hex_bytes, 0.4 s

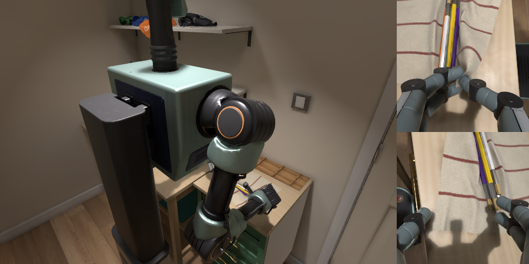R 207 769 729, -12 78 62, 79 -30 53, 84, tips 0 -51 146, 12 50 147, -12 50 147. L 96 748 914, 42 84 -33, -73 10 -68, 0, tips 0 3 143, 12 -7 146, -12 -8 146. Base. Camera 816, -1 48 88, 100 3 0

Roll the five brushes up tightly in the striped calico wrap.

7F68F18598008008005578008008008008008008008008007F26F6819800800800FFF8008008008008008008008008006DA8007FC
